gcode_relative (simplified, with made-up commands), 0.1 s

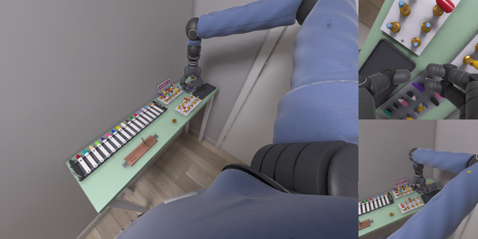R 746 -418 53, 2 -3 -100, 52 86 -1, 24, tips 0 -24 158, 15 23 160, -15 22 160. Base. Camera 126 -39 571, 58 -27 -77, -42 -91 0

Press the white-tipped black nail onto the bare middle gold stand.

G91 G1 X16.9 Y-15.2 Z-2.9 A0.0 B-0.1 C-2.9 S23.8
